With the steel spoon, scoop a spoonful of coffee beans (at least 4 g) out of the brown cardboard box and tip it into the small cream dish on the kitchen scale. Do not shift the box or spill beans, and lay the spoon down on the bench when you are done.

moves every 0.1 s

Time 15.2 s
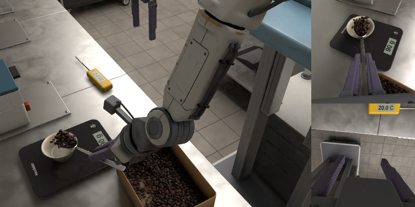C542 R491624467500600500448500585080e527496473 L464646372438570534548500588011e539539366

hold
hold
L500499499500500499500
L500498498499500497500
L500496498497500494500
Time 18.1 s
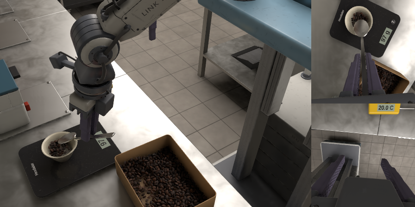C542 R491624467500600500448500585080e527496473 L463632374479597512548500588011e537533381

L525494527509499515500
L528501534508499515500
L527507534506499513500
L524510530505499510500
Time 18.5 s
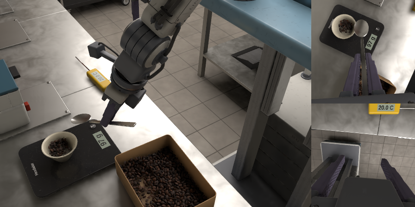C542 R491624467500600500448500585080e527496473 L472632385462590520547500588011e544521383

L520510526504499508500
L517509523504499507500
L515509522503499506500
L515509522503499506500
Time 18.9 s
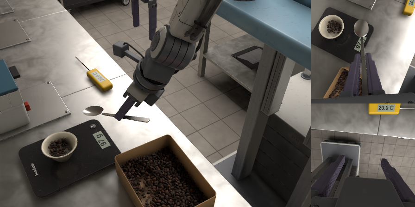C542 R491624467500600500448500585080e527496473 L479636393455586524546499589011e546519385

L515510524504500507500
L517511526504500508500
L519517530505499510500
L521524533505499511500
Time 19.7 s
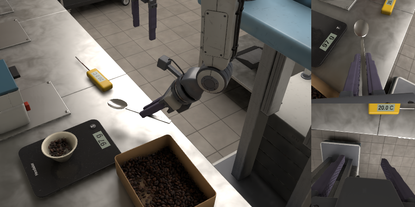C542 R491624467500600500448500585080e527496473 L492654413438572532545499589011e535533393

L507537512
L504528506
L502518503501500501500
L501511501
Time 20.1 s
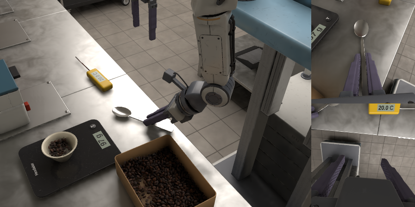C542 R491624467500600500448500585080e527496473 L493664416436570532545500590011e530545395

hold
L500502500
hold
hold
L500500500499500500514
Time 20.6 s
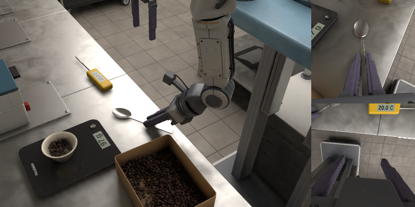C542 R491624467500600500448500585080e527496473 L493665416436570532544499590011e529547395

hold
hold
hold
L500498500
L500494500
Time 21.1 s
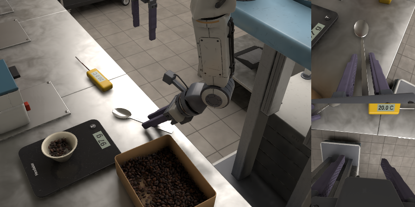C542 R491624467500600500448500585080e527496473 L493665416436570531544500590025e529547395

L501485500500500500504
L502475499
L504464498501500500515
L508455496
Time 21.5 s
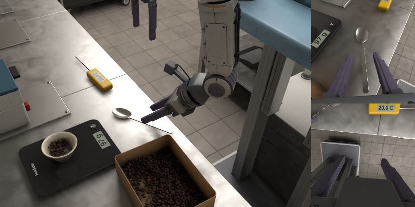C542 R491624467500600500448500585080e527496473 L494655415436570532544500590044e532539395

L510449495500500500514
L512447495
L511452495500500500506
L509463496
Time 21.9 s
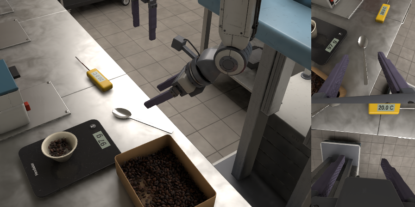C542 R491624467500600500448500585080e527496473 L498638413436570532544500590064e542522394

L505476497
hold
L501496500
hold
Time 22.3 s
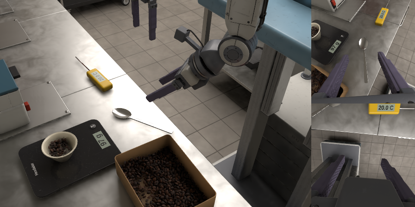C542 R491624467500600500448500585080e527496473 L499634413436570532544500590064e547516393

hold
hold
hold
hold
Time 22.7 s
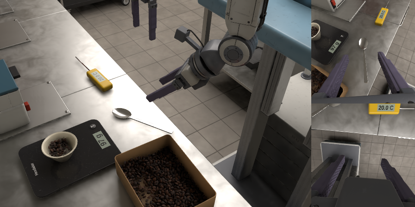C542 R491624467500600500448500585080e527496473 L499634413436570532544500590064e547516393

hold
hold
hold
hold
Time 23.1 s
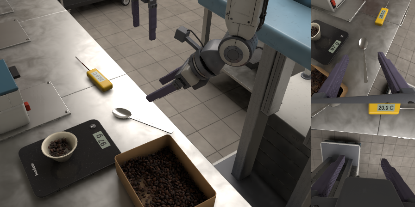C542 R491624467500600500448500585080e527496473 L499634413436570532544500590064e547516393

done
